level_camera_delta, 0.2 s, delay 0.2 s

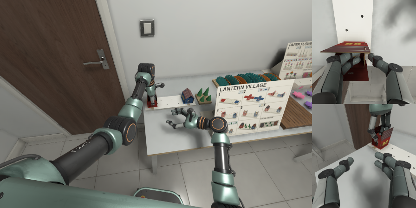R 86 554 369, -80 39 46, 50 0 87, 50, tips 0 -34 146, 12 33 146, -12 33 147. L -19 583 511, 12 99 0, 10 -1 -99, 16, tips 0 18 145, 12 -16 146, -12 -16 146. Base. Camera 657, 0 77 64, 100 0 0

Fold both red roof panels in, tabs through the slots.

R500500500500500500499t500500500i500500500m500500500 L500480500500500500508t500504500i500496500m500496500 B500500500
